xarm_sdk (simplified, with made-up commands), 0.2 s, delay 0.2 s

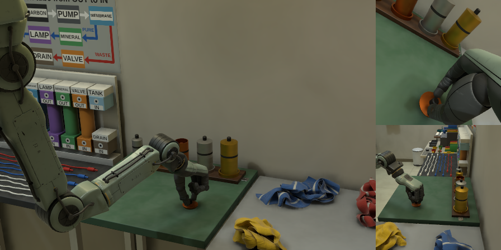R 628 -58 30, 4 0 -100, 100 1 4, 5, tips 19 40 149, 21 75 150, 8 53 89, -13 48 80. Base. Camera -595 -1107 895, 71 61 -36, 64 -77 -4
arm.set_servo_cartesian([628.3, -58.3, 30.0, 177.7, -0.1, 90.8])
arm.set_gripper_position(34)
arm.move_thumb(19.4, 40.2, 148.6)
arm.move_index(20.8, 75.2, 149.8)
arm.move_middle(8.3, 52.6, 89.0)
arm.move_ring(-13.5, 48.2, 79.7)
base.move(0.0, 0.0, 0.0)

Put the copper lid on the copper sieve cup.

arm.set_servo_cartesian([630.2, -56.2, 38.2, 177.7, -0.1, 90.9])
arm.set_gripper_position(0)
arm.move_thumb(19.3, 45.3, 148.6)
arm.move_index(20.9, 70.1, 149.9)
arm.move_middle(8.2, 52.8, 88.8)
arm.move_ring(-13.4, 48.2, 79.8)
base.move(0.1, 0.0, 0.0)
